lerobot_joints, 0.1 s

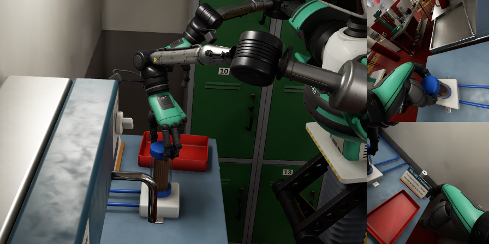R joints 77 89 -70 131 -113 63 -137, 433 -291 220, 0 0 -100, 100 8 0, 62, tips 15 8 124, 24 86 126, 6 85 125, -10 40 66, -21 39 60. L joints 111 -13 -128 54 122 -106 169, 482 -3 173, 0 0 -100, 42 -91 0, 55, tips 16 -11 124, 24 -81 126, 5 -81 126, -10 -43 56, -22 -42 51. Torso joints 285. Base. Camera 614 1205 885, -13 -88 -46, -99 12 5
{"right_j1.pos": 77.1, "right_j2.pos": 89.3, "right_j3.pos": -70.3, "right_j4.pos": 131.3, "right_j5.pos": -112.6, "right_j6.pos": 62.8, "right_j7.pos": -137.3, "right_grip.pos": 65, "right_thumb_x.pos": 15.1, "right_thumb_y.pos": 8.2, "right_thumb_z.pos": 124.2, "right_index_x.pos": 23.8, "right_index_y.pos": 85.7, "right_index_z.pos": 125.5, "right_middle_x.pos": 5.8, "right_middle_y.pos": 85.1, "right_middle_z.pos": 125.3, "right_ring_x.pos": -9.8, "right_ring_y.pos": 40.0, "right_ring_z.pos": 66.3, "right_little_x.pos": -21.2, "right_little_y.pos": 39.1, "right_little_z.pos": 59.9, "left_j1.pos": 111.2, "left_j2.pos": -12.6, "left_j3.pos": -127.8, "left_j4.pos": 54.2, "left_j5.pos": 122.3, "left_j6.pos": -105.5, "left_j7.pos": 168.7, "left_grip.pos": 57, "left_thumb_x.pos": 16.1, "left_thumb_y.pos": -11.3, "left_thumb_z.pos": 124.5, "left_index_x.pos": 23.7, "left_index_y.pos": -81.2, "left_index_z.pos": 125.6, "left_middle_x.pos": 4.7, "left_middle_y.pos": -80.6, "left_middle_z.pos": 125.9, "left_ring_x.pos": -10.0, "left_ring_y.pos": -43.3, "left_ring_z.pos": 55.7, "left_little_x.pos": -21.8, "left_little_y.pos": -41.8, "left_little_z.pos": 50.9, "t1.pos": 284.7, "forward.pos": 0.0, "left.pos": 0.0, "turn_left.pos": 0.0}

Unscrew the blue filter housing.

{"right_j1.pos": 77.5, "right_j2.pos": 89.3, "right_j3.pos": -70.3, "right_j4.pos": 131.4, "right_j5.pos": -112.5, "right_j6.pos": 63.1, "right_j7.pos": -137.3, "right_grip.pos": 65, "right_thumb_x.pos": 15.3, "right_thumb_y.pos": 7.7, "right_thumb_z.pos": 124.3, "right_index_x.pos": 23.7, "right_index_y.pos": 85.9, "right_index_z.pos": 125.5, "right_middle_x.pos": 5.8, "right_middle_y.pos": 85.2, "right_middle_z.pos": 125.3, "right_ring_x.pos": -9.8, "right_ring_y.pos": 40.0, "right_ring_z.pos": 65.6, "right_little_x.pos": -21.0, "right_little_y.pos": 39.1, "right_little_z.pos": 60.0, "left_j1.pos": 110.6, "left_j2.pos": -6.0, "left_j3.pos": -118.5, "left_j4.pos": 68.1, "left_j5.pos": 103.5, "left_j6.pos": -104.1, "left_j7.pos": 157.7, "left_grip.pos": 69, "left_thumb_x.pos": 15.5, "left_thumb_y.pos": -3.3, "left_thumb_z.pos": 124.0, "left_index_x.pos": 23.7, "left_index_y.pos": -88.8, "left_index_z.pos": 125.6, "left_middle_x.pos": 5.2, "left_middle_y.pos": -88.7, "left_middle_z.pos": 125.4, "left_ring_x.pos": -10.0, "left_ring_y.pos": -41.8, "left_ring_z.pos": 58.7, "left_little_x.pos": -21.8, "left_little_y.pos": -40.3, "left_little_z.pos": 53.4, "t1.pos": 283.6, "forward.pos": 0.0, "left.pos": 0.1, "turn_left.pos": 0.0}
